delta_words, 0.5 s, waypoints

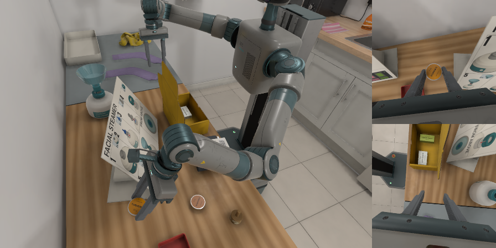R -130 526 984, 6 98 -16, -95 1 -32, 63. L -114 587 270, -44 89 -15, -33 0 95, 53. Base. Camera 742, 2 69 72, 100 -3 0

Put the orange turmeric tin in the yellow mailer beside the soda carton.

R right 5 up 3 away 2 tipaway 0 open 1 L right 5 up 5 away 1 tipaway 0 close 9 B381480539
